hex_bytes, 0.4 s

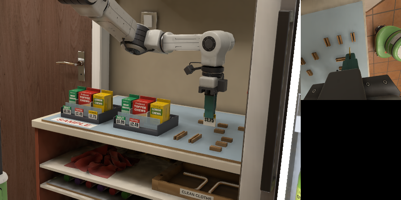R 200 315 1234, 1 100 1, -49 1 -87, 2. Base. Camera 436, 1 22 98, 100 -4 0

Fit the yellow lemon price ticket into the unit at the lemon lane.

40572673B82D7F47FFFFF800800800
